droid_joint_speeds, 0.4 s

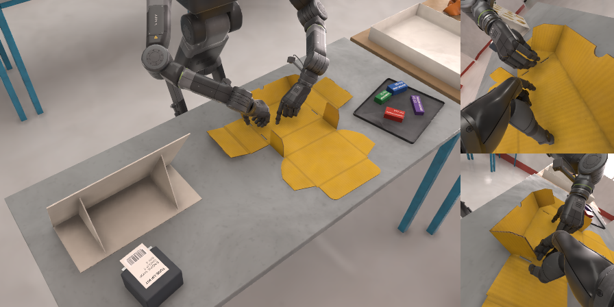R joints 49 31 -62 71 96 -73 -61, 436 -125 34, -22 0 -98, 0 100 0, 15, tips 16 29 124, 21 58 125, 5 60 125, -13 58 122, -27 59 109. L joints 43 19 -56 74 71 -60 -48, 470 21 13, 1 -1 -100, -15 99 -1, 74, tips 15 15 121, 16 -104 124, 6 -43 74, -10 -40 66, -21 -39 60. Torso joints 393. Base. Camera 1361 -866 1117, -56 39 -73, 56 83 1

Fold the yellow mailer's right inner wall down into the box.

[0.09, 0.17, 0.09, 0.44, -0.27, 0.27, 0.07, 0.62, -0.002, -0.004, 0.001, 0.000, 0.008, 0.004, -0.003, 0.016, 0.000, 0.000, 0.022, 0.001, 0.000, 0.024, 0.000, 0.00, 0.00, 0.00, 0.00, 0.00, 0.00, 0.00, 0.39, 0.000, 0.000, 0.000, 0.000, 0.000, 0.000, 0.000, 0.000, 0.000, 0.000, 0.000, 0.000, 0.000, 0.000, 0.000, 0.000, 0.000, 0.000, 0.000]
